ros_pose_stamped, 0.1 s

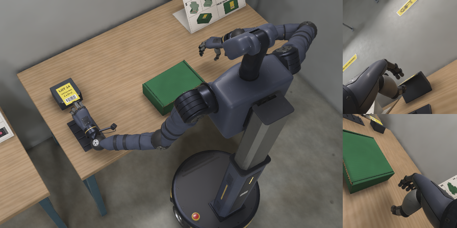R 466 -158 913, 7 6 -100, 76 64 9, 60, tips 15 9 124, 21 84 125, 4 84 125, -13 84 122, -27 87 109. L 534 550 864, 90 9 -42, -42 -4 -91, 24, tips 15 -27 124, 24 -66 125, 6 -66 126, -10 -40 66, -22 -39 60. Base. Camera -546 718 2502, 43 -29 -86, -50 -86 4
right_pose: {position: {x: 0.4658, y: -0.1577, z: 0.9129}, orientation: {x: 0.422, y: 0.906, z: 0.041, w: 0.017}}
right_gripper: {position: 0.0597}
right_thumb: {thumb_x: 0.0148, thumb_y: 0.0095, thumb_z: 0.1240}
right_index: {index_x: 0.0206, index_y: 0.0842, index_z: 0.1254}
right_middle: {middle_x: 0.0043, middle_y: 0.0841, middle_z: 0.1253}
right_ring: {ring_x: -0.0130, ring_y: 0.0841, ring_z: 0.1219}
right_little: {little_x: -0.0271, little_y: 0.0868, little_z: 0.1089}
left_pose: {position: {x: 0.5343, y: 0.5496, z: 0.8639}, orientation: {x: -0.625, y: 0.566, z: -0.361, w: 0.399}}
left_gripper: {position: 0.0237}
left_thumb: {thumb_x: 0.0147, thumb_y: -0.0275, thumb_z: 0.1242}
left_index: {index_x: 0.0240, index_y: -0.0662, index_z: 0.1252}
left_middle: {middle_x: 0.0064, middle_y: -0.0663, middle_z: 0.1256}
left_ring: {ring_x: -0.0098, ring_y: -0.0402, ring_z: 0.0658}
left_little: {little_x: -0.0216, little_y: -0.0394, little_z: 0.0597}
base: {forward: 0.0000, left: 0.0000, turn_left: 0.000}

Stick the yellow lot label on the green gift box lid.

right_pose: {position: {x: 0.4655, y: -0.1576, z: 0.9132}, orientation: {x: 0.422, y: 0.906, z: 0.041, w: 0.017}}
right_gripper: {position: 0.0598}
right_thumb: {thumb_x: 0.0149, thumb_y: 0.0093, thumb_z: 0.1240}
right_index: {index_x: 0.0206, index_y: 0.0841, index_z: 0.1254}
right_middle: {middle_x: 0.0044, middle_y: 0.0843, middle_z: 0.1253}
right_ring: {ring_x: -0.0130, ring_y: 0.0843, ring_z: 0.1219}
right_little: {little_x: -0.0271, little_y: 0.0863, little_z: 0.1089}
left_pose: {position: {x: 0.5434, y: 0.5506, z: 0.8627}, orientation: {x: -0.625, y: 0.566, z: -0.360, w: 0.398}}
left_gripper: {position: 0.0236}
left_thumb: {thumb_x: 0.0148, thumb_y: -0.0272, thumb_z: 0.1243}
left_index: {index_x: 0.0236, index_y: -0.0655, index_z: 0.1251}
left_middle: {middle_x: 0.0064, middle_y: -0.0666, middle_z: 0.1256}
left_ring: {ring_x: -0.0099, ring_y: -0.0401, ring_z: 0.0650}
left_little: {little_x: -0.0214, little_y: -0.0395, little_z: 0.0598}
base: {forward: 0.0002, left: 0.0000, turn_left: 0.000}
